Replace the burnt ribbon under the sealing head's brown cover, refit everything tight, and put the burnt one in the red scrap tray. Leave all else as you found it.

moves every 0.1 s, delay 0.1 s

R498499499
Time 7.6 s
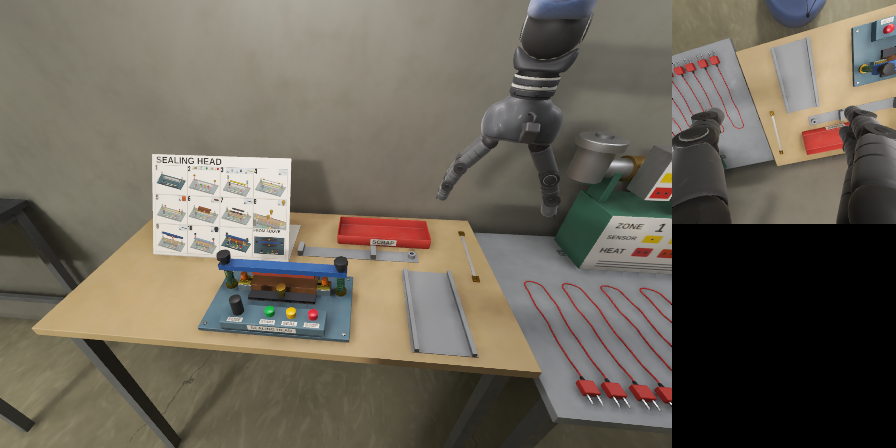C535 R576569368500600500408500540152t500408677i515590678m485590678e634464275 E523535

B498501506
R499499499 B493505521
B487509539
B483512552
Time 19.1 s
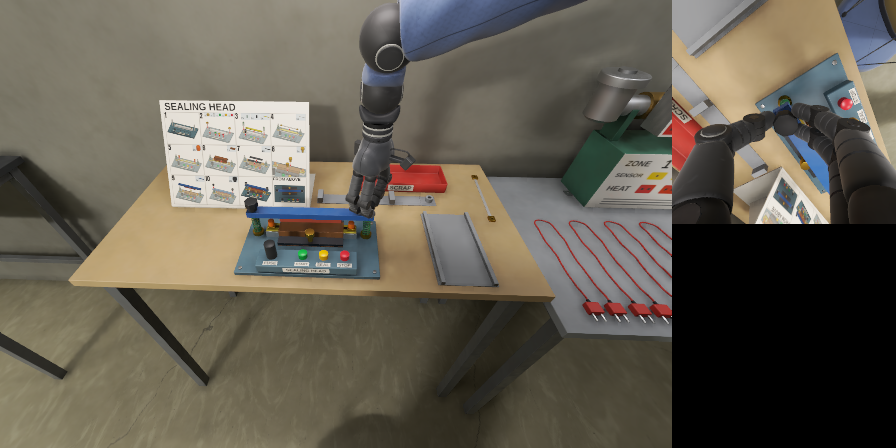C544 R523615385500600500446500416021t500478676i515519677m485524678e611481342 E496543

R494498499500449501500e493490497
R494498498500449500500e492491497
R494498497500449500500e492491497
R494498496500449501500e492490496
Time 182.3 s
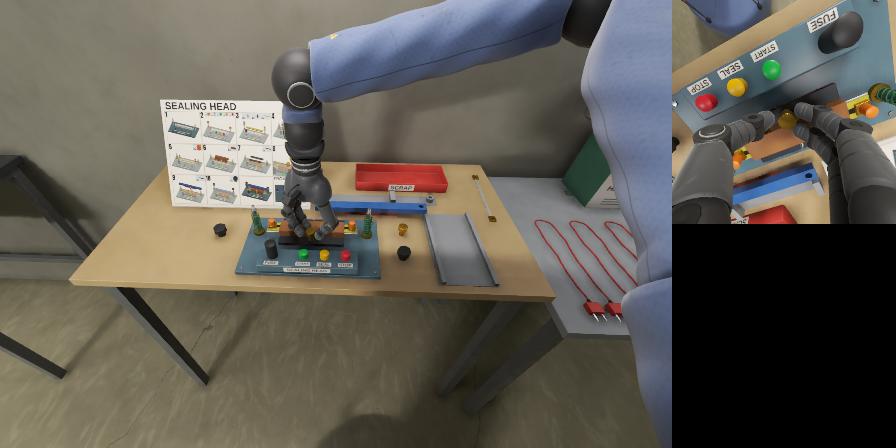C544 R486629377500600500419500559025t500476676i515523678m485523679e589512365 E496543

R498498497500529499500e494483495
R499498498500520500500
R500499499500512500500m500499499
hold
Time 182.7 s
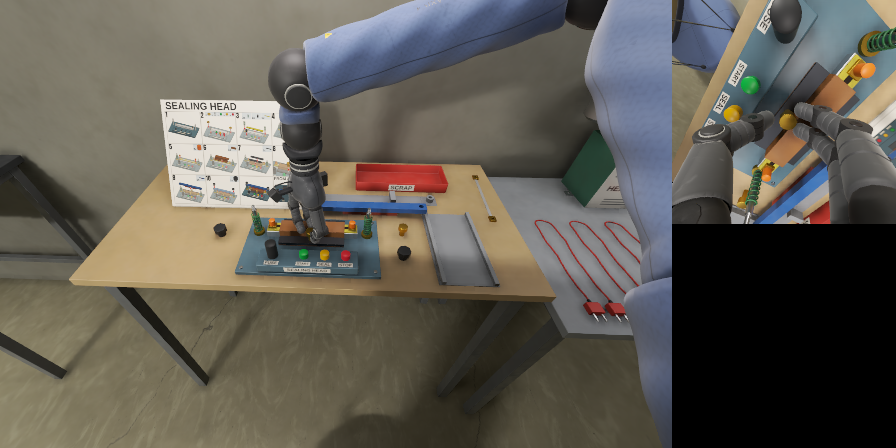C544 R486628376500600500453500588025t500476676i515523678m485524679e587506364 E496543

R499499499
hold
hold
R499499499500499500500t500504500i500495500
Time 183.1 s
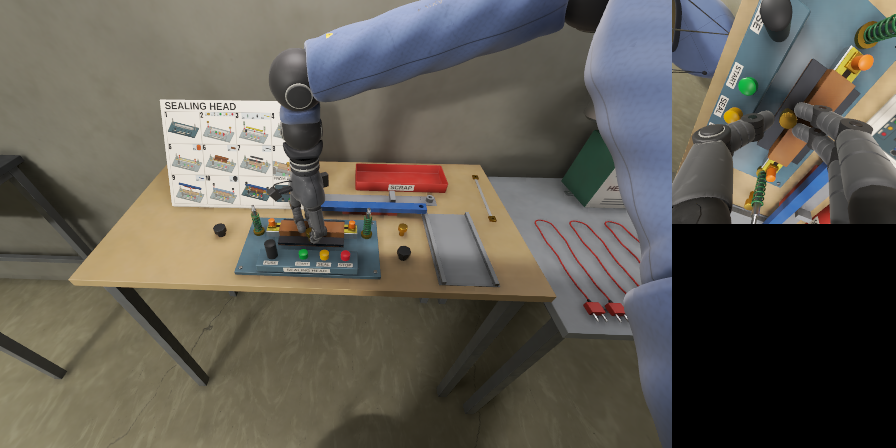C544 R486629376500600500457500590025t500476676i515523678m485522678e587507364 E496543

R499499499500498500500
R499499499500495500500t500504500
R500499499500492500500t500504500i500501500
R500499499500484500500t500504500i500501500e500496499
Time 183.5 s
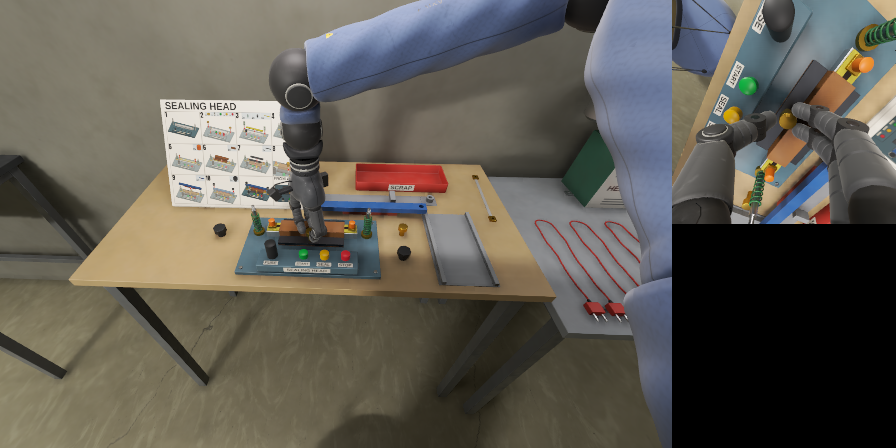C544 R486629376500600500454500589019t500479676i515519678m485522678e587507364 E496543

R500499499500475500500t500504500
R499498500501464500500t500504500e498491497
R500499500501456500500t500501499i500498499m500498499
R500499500500452500500t500505497i500494498m500495498e497489496
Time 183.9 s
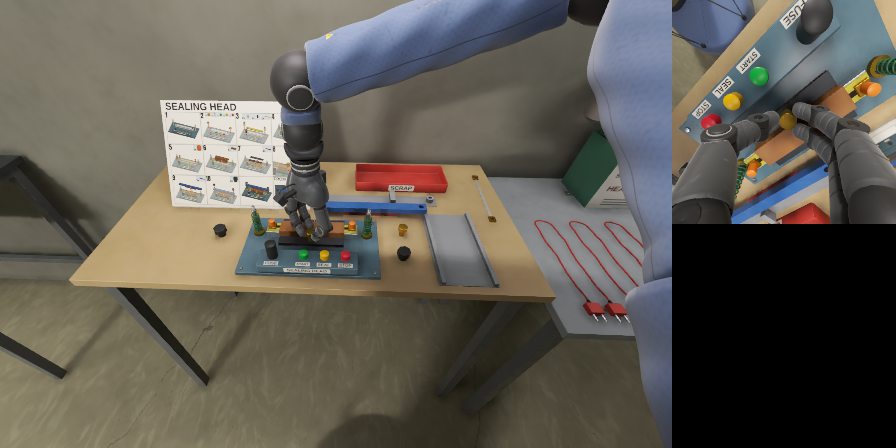C544 R486629377500600500426500567016t500483677i515520678m485523678e586504363 E496543

R499499501500451500500t500510495i500491497m500492497
R498498501500450500500t500510496m500492498e496488496
R498498500500450500500
R498498500500451500500t500510496i500496499e494488496
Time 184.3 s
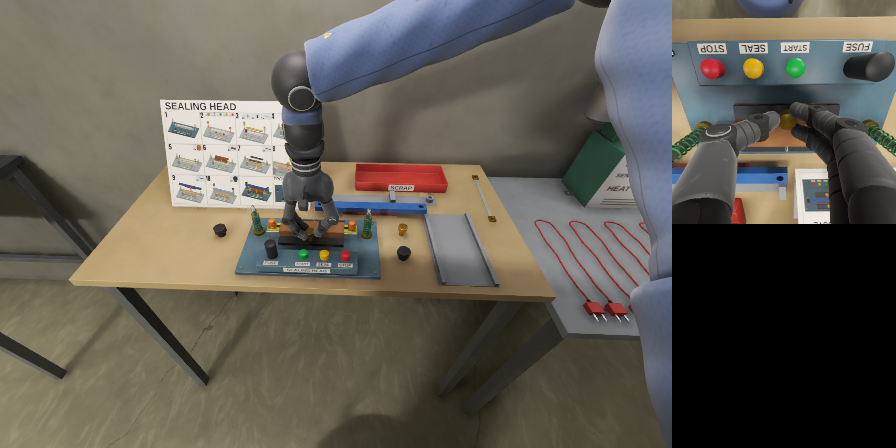C544 R487629377500600500400500503013t500483676i515516677m485520677e584499361 E496543

R497498500500451500500
R497499499500450500500e493488496
R496498499500449500500
R496499498500449501500e492488495
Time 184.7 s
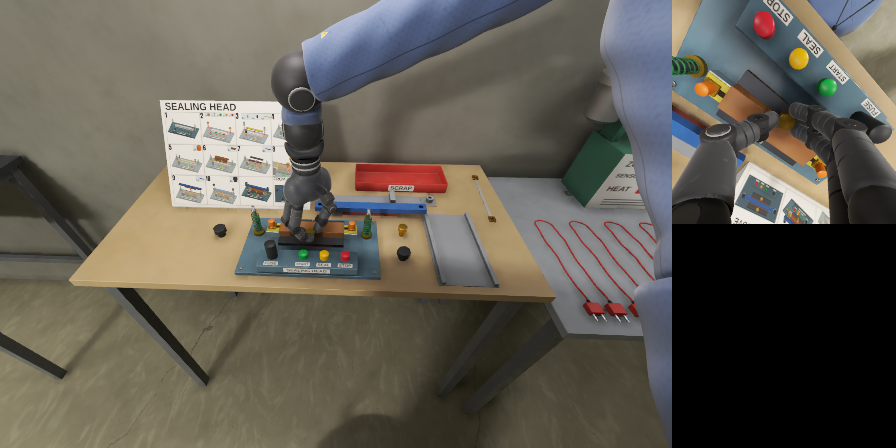C544 R487629378500600500423500436012t500483676i515516677m485520677e581493359 E496543

R496499498500449501500e492488494
R496499497500448500500e491487494
R495499497500448500500e490489495
R495499496500448500500m500496499e490488495
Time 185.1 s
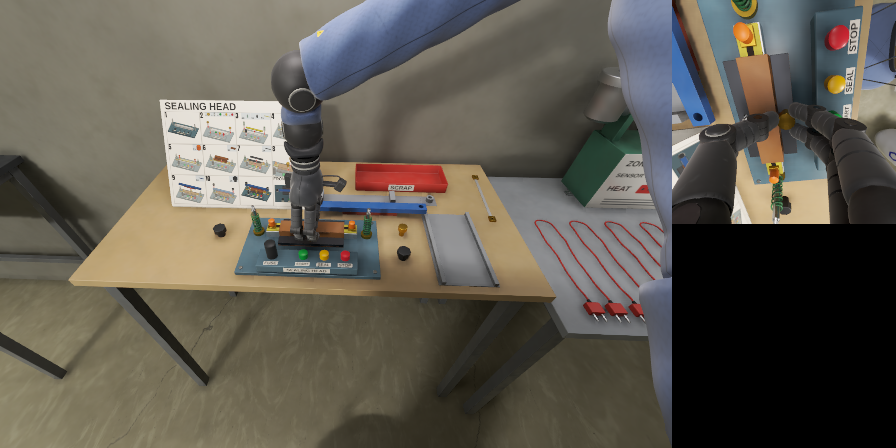C544 R486629378500600500486500401013t500482676i515515677m485519677e578487356 E496543

R496499495500449500500e490488495
R496499495499448500500e489487494
R496499494499448500500e489488494
R497499494500448500500e489488493
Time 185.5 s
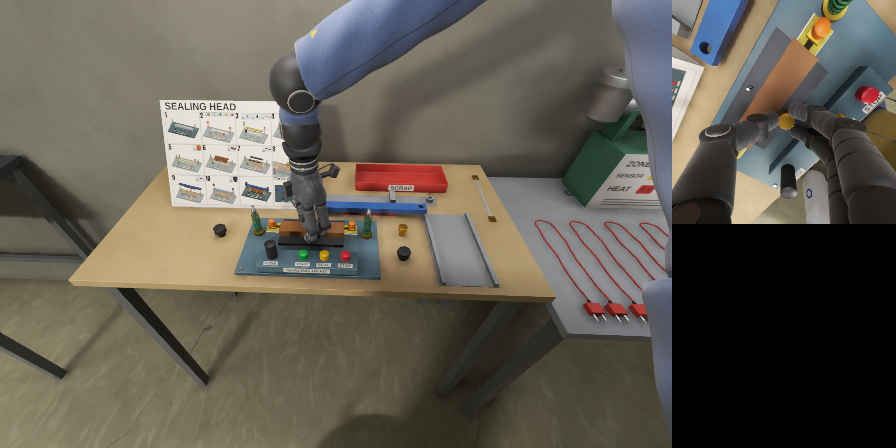C544 R485629378500600500557500418013t500482676i515515677m485519677e573481353 E496543

R498499493500448501500e489488493
R498499493499449500500e489488493
R499499493499448500500e488489493
R499500493499448500500e488489493
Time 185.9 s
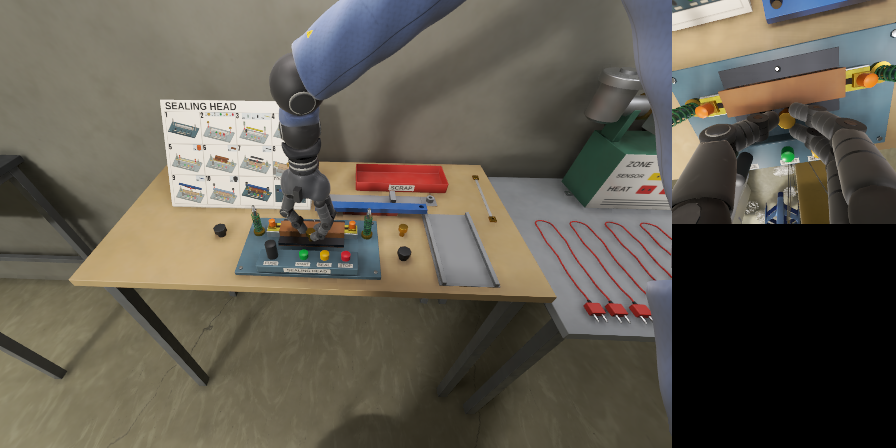C544 R485629378500600500598500479013t500482676i515516677m485519677e568475349 E496543

R500500493500449500500e488488492
R501500493500448500500e487488492
R502500494499449500500e487489492
R502500495499449500500i500494498e487490492
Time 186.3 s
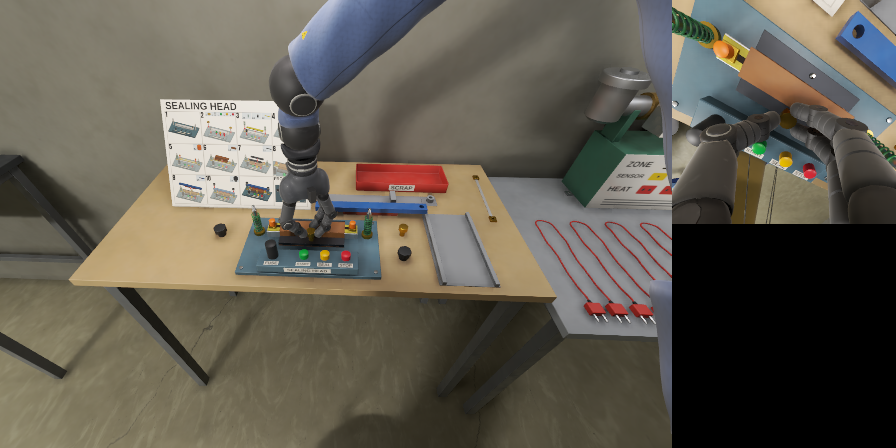C544 R485629377500600501585500552013t500484676i515517677m485520677e562469345 E496543

R502500496499452500500e493496497
R501500497500459500500e510510508
R500500498500468500500i500493498m500493498e519519515
R501500498499479500500
